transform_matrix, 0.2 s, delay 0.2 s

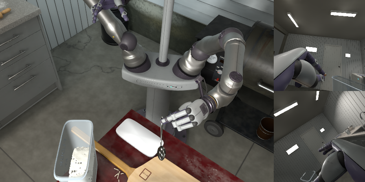R 304 -214 1321, 94 29 -19, 33 -92 22, 106, tips 16 -12 136, 28 115 137, 6 116 138, -18 116 134. L 704 62 1209, 35 -85 -40, -77 -1 -64, 0, tips 16 -42 136, 23 -54 138, 5 -34 84, -11 -28 71. Camera 1195 55 1902, -65 -12 -75, -18 98 1
right matrix: 0.111 0.326 0.939 0.304 0.266 -0.920 0.288 -0.214 0.957 0.218 -0.189 1.321; gripper: 0.106; thumb: 0.016 -0.012 0.136; index: 0.028 0.115 0.137; middle: 0.006 0.116 0.138; ring: -0.018 0.116 0.134
left matrix: -0.534 -0.770 0.350 0.704 -0.534 -0.014 -0.846 0.062 0.656 -0.638 -0.403 1.209; gripper: 0.000; thumb: 0.016 -0.042 0.136; index: 0.023 -0.054 0.138; middle: 0.005 -0.034 0.084; ring: -0.011 -0.028 0.071

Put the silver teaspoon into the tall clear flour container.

right matrix: 0.111 0.327 0.938 0.304 0.266 -0.920 0.289 -0.214 0.958 0.218 -0.189 1.321
left matrix: -0.453 -0.837 0.308 0.710 -0.492 -0.054 -0.869 0.005 0.744 -0.545 -0.387 1.257; thumb: 0.018 -0.057 0.131; index: 0.022 -0.039 0.131; middle: 0.005 -0.033 0.079
